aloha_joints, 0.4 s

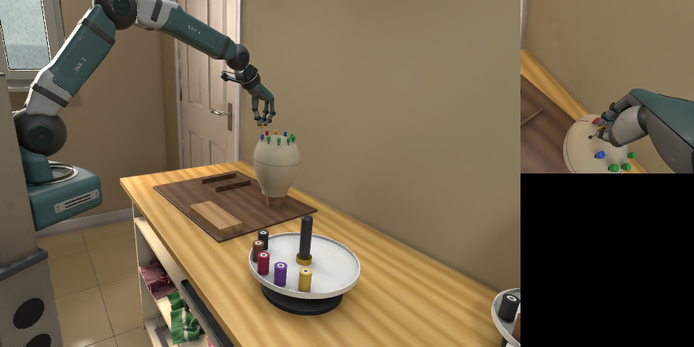R joints 27 29 84 31 0, 647 -281 1099, -1 0 -100, 89 -45 -1, 2, tips 15 39 124, 24 54 126, 7 57 125. Torso joints 647. Camera -417 -800 1308, 85 42 -32, 45 -89 3
[0.469, 0.503, 1.463, 0.537, -0.002, 0.02, 0.015, 0.039, 0.124, 0.024, 0.054, 0.126, 0.007, 0.057, 0.125, 0.647]

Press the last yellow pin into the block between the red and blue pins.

[0.468, 0.512, 1.479, 0.511, -0.001, 0.00, 0.017, 0.052, 0.119, 0.022, 0.048, 0.123, 0.006, 0.052, 0.122, 0.647]
